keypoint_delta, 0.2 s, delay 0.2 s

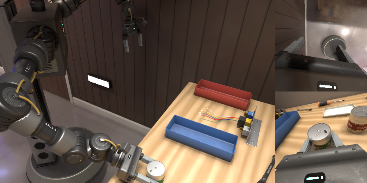R 60 615 434, 91 34 -24, -26 0 -97, 58. L -22 472 1173, 13 98 -11, -62 0 -78, 110. Camera 1448, 0 55 83, 100 0 0

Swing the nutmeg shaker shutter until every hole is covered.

R500501500506499524494500478 L500500500
